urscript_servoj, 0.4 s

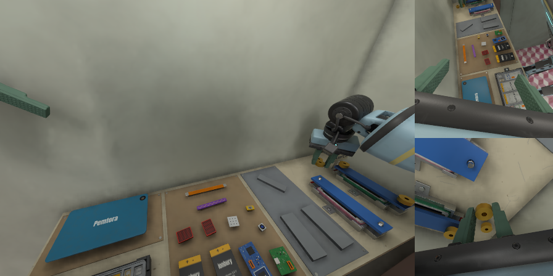R joints 115 57 -69 82 -106 100 -123, 596 -451 53, 16 -13 -98, 59 81 -1, 28. L joints 108 59 -25 111 -51 91 -39, 404 227 298, 8 -81 -58, -95 12 -29, 110. Torso joints 342. Base. Camera 226 -9 385, 87 -9 -49, -10 -100 0
servoj([2.0091, 0.9978, -1.1991, 1.4384, -1.8586, 1.7395, -2.1387]) # right
rq_move(190) # right
servoj([1.8826, 1.0303, -0.4414, 1.9353, -0.8878, 1.5853, -0.6791]) # left
rq_move(0) # left
set_torso([0.342])
set_base([0.000, 0.000, 0.0000])

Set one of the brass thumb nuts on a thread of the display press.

servoj([1.9838, 1.2407, -1.1302, 1.7885, -1.6911, 1.7566, -2.3924]) # right
rq_move(213) # right
